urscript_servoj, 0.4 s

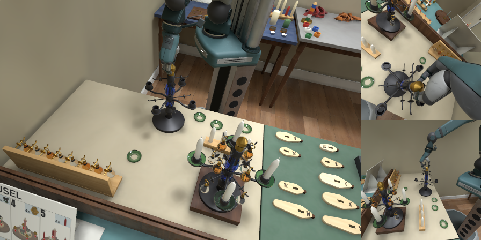R joints -47 13 108 45 -6, 366 349 295, -20 -31 -93, 56 74 -37, 11, tips 8 28 124, 15 64 125, 6 43 67. Torso joints 651. Base. Camera 539 1039 785, -21 -64 -73, -97 23 8
servoj([-0.8261, 0.2202, 1.8786, 0.7768, -0.1084])
rq_move(226)
set_thumb([0.008, 0.028, 0.124])
set_index([0.015, 0.064, 0.125])
set_middle([0.006, 0.043, 0.067])
set_torso([0.651])
set_base([0.000, 0.000, 0.0000])

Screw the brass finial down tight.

servoj([-0.8025, 0.2098, 1.8940, 0.7685, 0.1384])
rq_move(255)
set_thumb([0.022, 0.060, 0.111])
set_index([0.021, 0.035, 0.112])
set_middle([0.006, 0.044, 0.063])
